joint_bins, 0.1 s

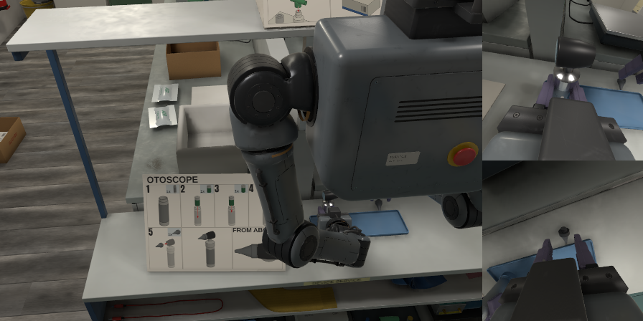R joints -2 -1 -5 78 9 -67 5, 431 -218 56, 15 -2 -99, -15 -99 0, 45. L joints -11 -6 -51 57 49 9 18, 358 -13 79, 91 -4 -41, -4 -100 0, 33. Torso joints 679. Base. Camera -581 321 1077, 78 -5 -63, -8 -100 -2

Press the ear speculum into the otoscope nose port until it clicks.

128 128 128 127 128 129 128 122 128 128 128 128 128 128 128 1 128 128 128 128
